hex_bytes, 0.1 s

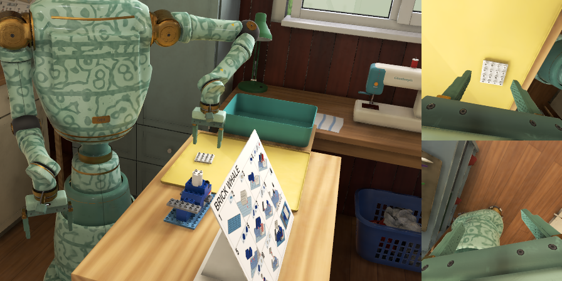R -429 866 1126, 0 100 0, -92 0 -39, 110. L 36 700 1461, 0 100 0, -97 0 23, 77. Base. Camera 1579, 3 43 90, 100 -7 0

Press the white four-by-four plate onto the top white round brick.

8008008008008008000007EE81584A7FD7F97DD4C1800800800
